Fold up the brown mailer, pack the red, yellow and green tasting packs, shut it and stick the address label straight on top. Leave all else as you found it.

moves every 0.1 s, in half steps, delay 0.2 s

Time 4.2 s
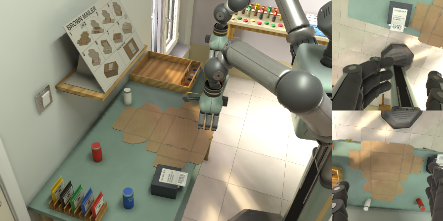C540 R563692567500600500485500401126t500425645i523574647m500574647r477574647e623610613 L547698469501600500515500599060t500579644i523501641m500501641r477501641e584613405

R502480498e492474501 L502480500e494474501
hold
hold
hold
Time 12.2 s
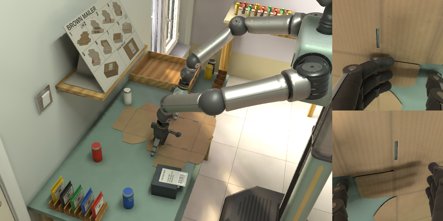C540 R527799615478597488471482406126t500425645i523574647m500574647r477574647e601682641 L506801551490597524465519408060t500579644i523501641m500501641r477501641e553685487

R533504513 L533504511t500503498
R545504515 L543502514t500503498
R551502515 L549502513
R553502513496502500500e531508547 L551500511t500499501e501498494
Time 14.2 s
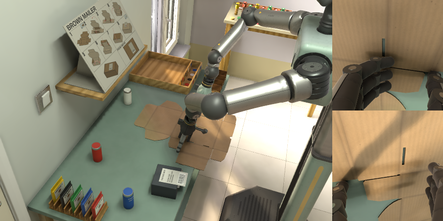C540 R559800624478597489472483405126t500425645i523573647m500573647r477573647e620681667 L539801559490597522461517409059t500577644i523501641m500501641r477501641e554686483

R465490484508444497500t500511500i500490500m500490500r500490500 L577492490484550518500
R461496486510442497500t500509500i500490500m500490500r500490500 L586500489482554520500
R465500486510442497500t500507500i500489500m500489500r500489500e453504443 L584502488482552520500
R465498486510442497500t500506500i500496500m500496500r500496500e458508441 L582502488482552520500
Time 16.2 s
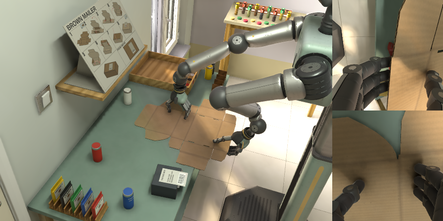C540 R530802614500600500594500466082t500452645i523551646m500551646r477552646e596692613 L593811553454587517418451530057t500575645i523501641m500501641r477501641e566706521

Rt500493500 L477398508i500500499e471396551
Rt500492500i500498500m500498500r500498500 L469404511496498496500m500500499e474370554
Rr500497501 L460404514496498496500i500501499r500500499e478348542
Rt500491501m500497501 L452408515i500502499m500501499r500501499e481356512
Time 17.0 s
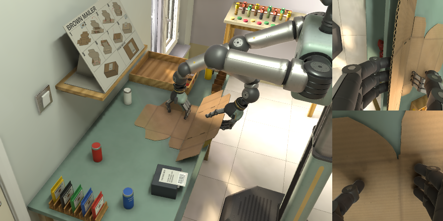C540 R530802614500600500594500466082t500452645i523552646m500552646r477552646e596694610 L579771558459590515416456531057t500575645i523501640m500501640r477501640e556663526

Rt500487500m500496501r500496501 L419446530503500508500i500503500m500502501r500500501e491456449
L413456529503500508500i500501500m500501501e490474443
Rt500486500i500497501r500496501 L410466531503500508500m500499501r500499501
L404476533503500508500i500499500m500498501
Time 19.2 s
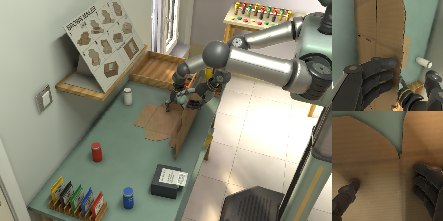C540 R529802614501600500594499466091t500444644i523553646m500553646r477553646e596694611 L546754570450584519421446528057t500575646i523503639m500501641r477502640e552648506

L583536472497500492500i500498501
L577542476497500494500i500501499
L573552477497500494500i500503498
R517522496 L569558477497500492500
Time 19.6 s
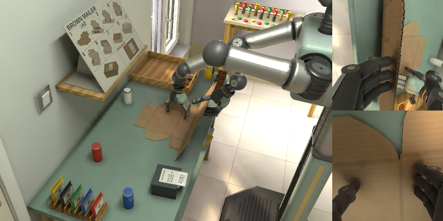C540 R529802614501600500594499466091t500444644i523553646m500553646r477553646e596694611 L565759563454587517418451530057t500575646i523498642m500501641r477501640e553651514

R521502494500508500500e496480542 L556556482
R523474492500516500500e493452572 L542550486498500498500
R521452490500522502500t500508500 L539552488498500498500
R523448488500538502500t500495500i500503500m500503500r500503500 L544562486500500500500e521560534
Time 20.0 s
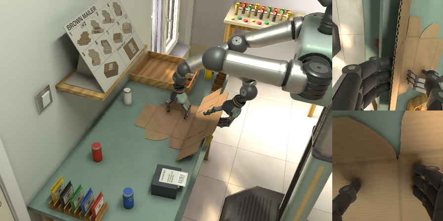C540 R530802614501600500593499464083t500448645i523549646m500549647r477549647e595691615 L579771558459590516416456530057t500575646i523500640m500501641r477501640e555663523

R534464481500554502500i500503500 L548574483502500504500e528574541
R536476480500562500500 L537570488
R528486485500554500500 L519548494502500504500
R513496491500530498500 L506524497
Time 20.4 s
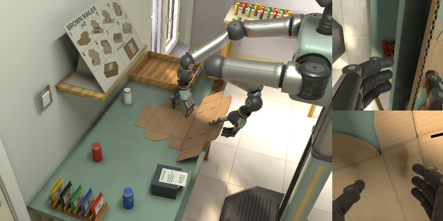C540 R535793611500600500580500440080t500451645i523549647m500549647r477549647e596682631 L588785555458590516416456530057t500575645i523500640m500501641r477501640e560677532

hold
R500498498500500500500
hold
L504498498
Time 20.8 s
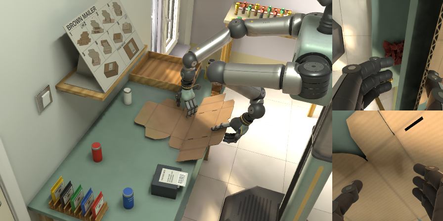C540 R538792609500600500562500422084t500448645i523550647m500550647r477550647e598683634 L590792554457589516416454530057t500575646i523500640m500501641r477501640e563684534

R504496498500504500500 L504504498
R513494495500518500500 L510528497500500502500
R519494492500530500500 L517550494
R523494492500536500500 L515558495502500504500
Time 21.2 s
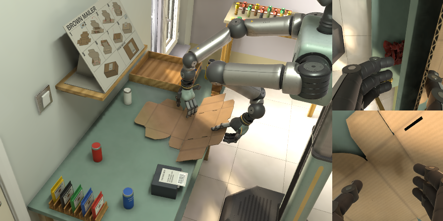C540 R539791609500600500562500421084t500448645i523550647m500550647r477550647e598682634 L590792554457589516416454530057t500575646i523500640m500501641r477501640e563684533

R523492492500540500500 L508556499e510546483
R527488489500550500500 L504552498e501542466
R530488481500560500500 L500546498e500534464
R530486479500564500500 L500528498502500502500
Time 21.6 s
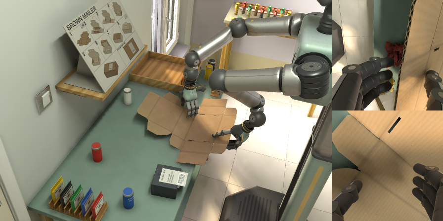C540 R543790607500600500539500408084t500448645i523550647m500550647r477550647e600684638 L592804553455588516417452530057t500575646i523500640m500501641r477501640e566695533

R530486481500564500500
R534486483500566500500
R534492483498558500500
R536516484498534500500
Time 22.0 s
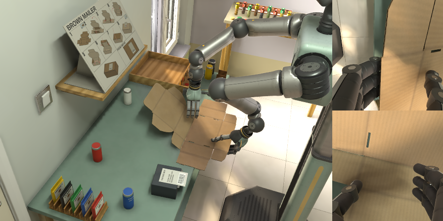C540 R549788603500600500493500400084t500448645i523550647m500550647r477550647e603687643 L592810553454587517418451529057t500575646i523500640m500501641r477501640e567700528

R536540484
R531550487
R523548492
R513544495500500500500e501516488
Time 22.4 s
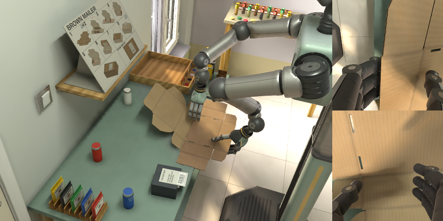C540 R556791600500600500466499406084t500448645i523550647m500550647r477550647e606692645 L592810553454587517418451529057t500575646i523500640m500501641r477501640e567700528

R508542497
R504538496
R504532498
R504526500
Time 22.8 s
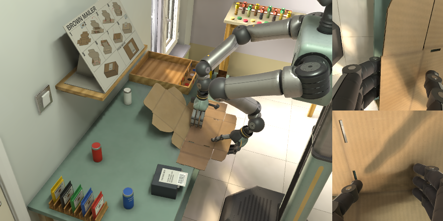C540 R559801599500600500466500406084t500448645i523550647m500550647r477550647e607696644 L592810553454587517418451529057t500575646i523500640m500501641r477501640e567700528

Rm500502500r500502500
Ri500502500
Rt500501500m500503500r500503500
hold
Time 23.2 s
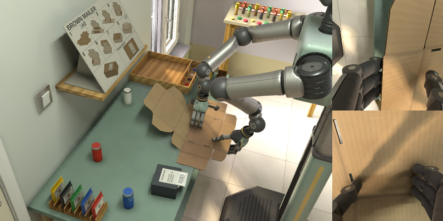C540 R559802598499600499466499406084t500447645i523549646m500549646r477549647e607697643 L593810553454587517418451529057t500575646i523500640m500501641r477501640e567700528

Ri500503501
Rt500502501m500504501r500504501
L498500498
Ri500503501
Rr500504500
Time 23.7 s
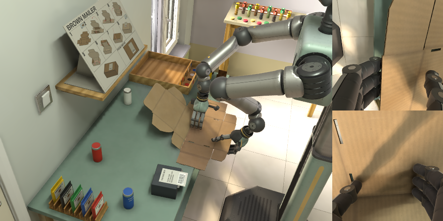C540 R559802598499600499466499406084t500447644i523550646m500549646r477549646e607697643 L592810553454587517418451529057t500575646i523500640m500501641r477501640e566700528

Rm500504500
hold
Rr500504500 L506484505497500492500e486488482
Ri500503500 L513460513492500479500e470478457
Rt500501501m500504500r500504500 L505446515489498471500e458466435
Rm500505500 L489442513489498467500e455448431
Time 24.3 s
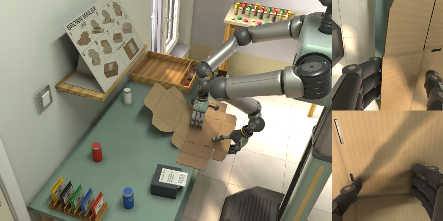C540 R559802598500600499466499406084t500448645i523550647m500550647r477550647e607697643 L593809553456588516417453530057t500575646i523500640m500501641r477501640e565699527

L473446513489500465500i500503498m500503498
Ri500504501 L462448516489500465500i500506497m500505497r500503497
L450458521493500473500i500508496m500507496r500505496
Rt500502501 L437472526496500483500i500510495m500508495r500506496
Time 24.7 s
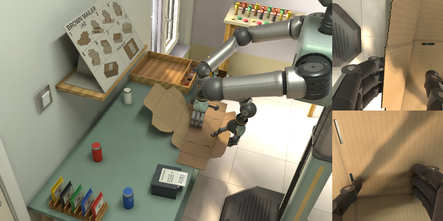C540 R559802598500600499466499406084t500447645i523550646m500550646r477551647e607697643 L592798556477597507408476532059t500575646i523498642m500499642r477499642e556689513

L429492527497500492500i500510494m500508495r500507496
L429514527
L433534525
L446550519i500495502m500495503r500495504
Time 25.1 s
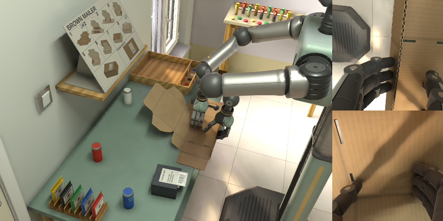C540 R559802598500600499466499406086t500448645i523550646m500551646r477551647e607697643 L580793560492600503406491533054t500575646i523503639m500503639r477503639e553681507

L463544512i500491504m500490505r500492505e507520511
Rt500502501i500504501r500502500 L473532507502500502500i500489506m500489506r500490506e505514509
R498502502500500500500i500505501m500499500r500499500 L500500500498500498500i500490505m500490505e500504498
R498502502m500497500r500498500 Li500494504m500493504r500494504e502506502
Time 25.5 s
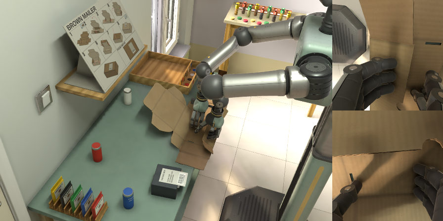C540 R559802598499600500465499406089t500447645i523550646m500554647r477553647e607697642 L572798563492600503406492534053t500575646i523503637m500504637r477504636e553682507

R496504502500500500500m500496500r500497500 Li500499503m500498503r500497503
Rt500502501i500501500 Li500504500m500503501r500501502
Li500507499m500506499r500505500
Ri500500499 Li500507498m500508497r500506500
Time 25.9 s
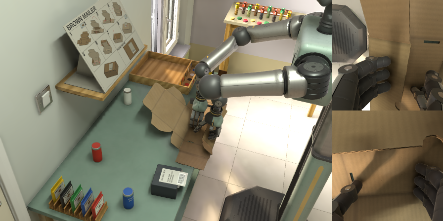C540 R558802599500600499465500406086t500448645i523553647m500552647r477552647e607697643 L571798564494600502406493534062t500575646i523495642m500495641r477499639e553682507

Rt500502500i500499499 L498506498i500508497m500509496r500505500
Ri500498500 Li500508497m500505498r500503501
R506508499i500498500 L498510500i500501499m500499500r500500502
R510520497i500498500 L498506500i500497500m500496501r500497502
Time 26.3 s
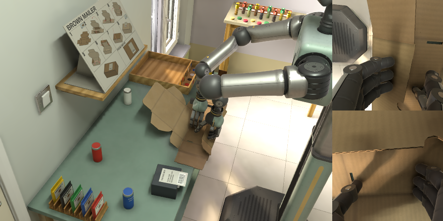C540 R558802599500600500466500406085t500448646i523553647m500551647r477551647e607697642 L572797564494600502406493534054t500575646i523502640m500503640r477504640e553682507

R512530497500498500500t500503500i500497500 L498508500i500493501r500493502
R514532497 Li500496501m500498501r500492502
Rr500501500 Lr500492502
Rt500505500i500497501m500501501 Lm500499501r500492503
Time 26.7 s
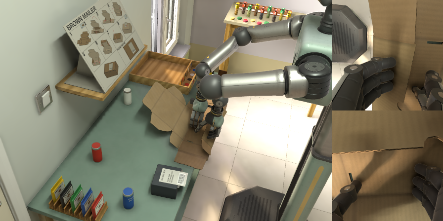C540 R558802598499600500466500406086t500446645i523552646m500550646r477550646e607697642 L572797564493600503406493534055t500575646i523502639m500502640r477503640e553682507

Rm500502501r500502500 Li500501500m500498502r500499500
L498498498500500502500m500497503r500503499
Rt500506501 L501470492500502504500r500505499
Ri500496502m500502501 L496446481501506506500m500498503r500504499
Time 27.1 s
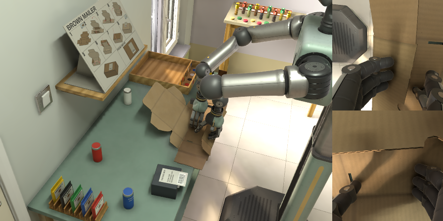C540 R558802598498600500465499406086t500446644i523552646m500550646r477550646e607697643 L572798564493600502406493534056t500575646i523500640m500502639r477495642e553683507

Rr500502501 L473434469501514508500m500500501
Rt500507502 L452442461503524514500i500502500m500502499
Rm500503501 L437472464504540521500i500503499m500502498e493460447
Ri500495501r500502500 L433500467505552527500i500501500m500502498e497474445
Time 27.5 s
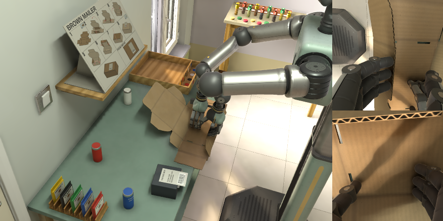C540 R558802599499600499465499406086t500446644i523552646m500550646r477550646e607697643 L570788560489599504409489539059t500575646i523500641m500499643r477500641e551675501

Rt500507501 L430510473507556529500e504502422
Rt500508501i500494501 L430510473507558529500i500499500e513530387
L433512469507558529500e522528386
L433512469507556531500
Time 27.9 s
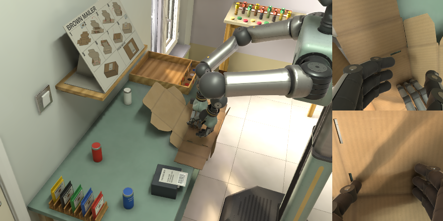C540 R558802599499600500465499406085t500447645i523552646m500550647r477550647e607697643 L555785554475596515432471567056t500575646i523502640m500501641r477500640e550670488

Rm500504501 L430510473507558531500
Rt500509501i500493501 L430510475509558529500e533516415
L426510472509560531500e543536410
Rr500499500 L429514471509558531500e544544426
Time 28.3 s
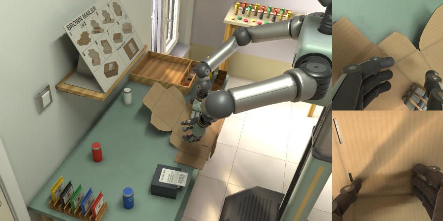C540 R558802599499600500465499406085t500446645i523552646m500550647r477552647e607697643 L540787548465588533473457586056t500575646i523501640m500501641r477500640e554673467

L424522476509556529500e532546457
Rt500510501 L425536486510550523500
Ri500492502m500505501 L437554508511532513500
L457560532508514503500
